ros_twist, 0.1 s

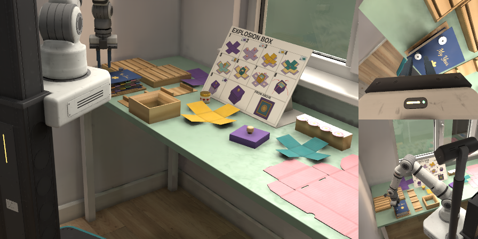R 526 190 69, 0 0 -100, 56 -83 0, 30. Base. Camera -1118 -1030 713, 81 43 -40, 47 -88 3

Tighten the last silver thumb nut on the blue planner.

twist: {linear: {x: -0.073, y: -0.066, z: 0.180}, angular: {x: 0.00, y: 0.00, z: 0.00}}
gripper: {position: 0.030}
cmd_vel: {linear: {x: 0.000, y: 0.000}, angular: {z: 0.00}}
